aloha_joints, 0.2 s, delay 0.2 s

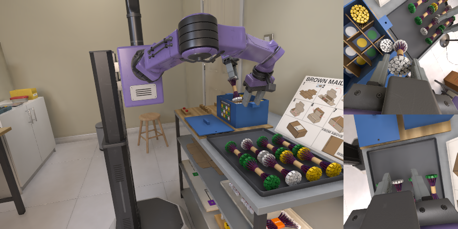R joints 136 70 39 108 -31 -79 -44, 470 -281 198, 1 45 -89, 100 -2 0, 44. L joints 112 23 76 86 -33 -72 29, 521 -43 276, -1 -50 -87, -72 -60 35, 47. Torso joints 758. Base. Camera -6 -997 407, 18 94 -29, 97 -21 -7
[1.949, 0.410, 1.320, 1.509, -0.572, -1.258, 0.503, 0.50, 2.377, 1.222, 0.675, 1.877, -0.544, -1.382, -0.771, 0.47, 0.758, 0.000, 0.000, 0.000]

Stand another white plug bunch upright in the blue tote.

[2.081, 0.423, 1.187, 1.444, -0.498, -1.615, 0.570, 0.38, 2.435, 1.271, 0.515, 1.977, -0.931, -1.463, -0.599, 0.47, 0.757, 0.000, 0.000, 0.000]
